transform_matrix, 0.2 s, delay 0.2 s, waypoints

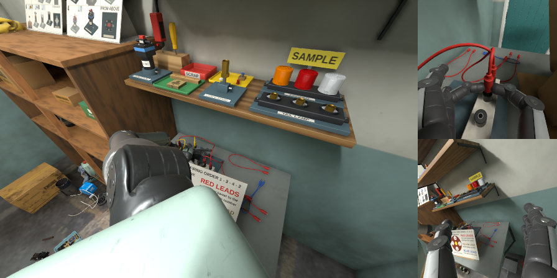R 408 -221 576, 51 86 -7, 80 -50 -34, 126, tips 0 -75 145, 23 74 147, 0 74 147, -23 74 147. L 335 561 116, 70 -65 -29, -69 -73 -3, 8, tips 0 15 129, 23 -77 145, 0 -11 131, -23 -77 145. Base. Head 61 43. Camera 92 74 811, 35 64 -68, 88 -48 0
right matrix: 0.328 0.797 0.507 0.408 -0.115 -0.499 0.859 -0.221 0.938 -0.340 -0.072 0.576; gripper: 0.126; thumb: 0.000 -0.075 0.145; index: 0.023 0.074 0.147; middle: 0.000 0.074 0.147; ring: -0.023 0.074 0.147
left matrix: 0.188 -0.686 0.703 0.335 -0.218 -0.727 -0.651 0.561 0.958 -0.031 -0.286 0.116; gripper: 0.008; thumb: 0.000 0.015 0.129; index: 0.023 -0.077 0.145; middle: 0.000 -0.011 0.131; ring: -0.023 -0.077 0.145
base: 0.000 0.000 0.000
head: 1.067 0.752

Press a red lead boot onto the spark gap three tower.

right matrix: 0.327 0.798 0.506 0.407 -0.116 -0.498 0.859 -0.221 0.938 -0.340 -0.070 0.576
left matrix: 0.191 -0.684 0.704 0.335 -0.220 -0.728 -0.649 0.560 0.956 -0.031 -0.290 0.114; gripper: 0.000; thumb: 0.000 0.005 0.124; index: 0.023 -0.077 0.146; middle: 0.000 0.004 0.122
head: 1.065 0.751
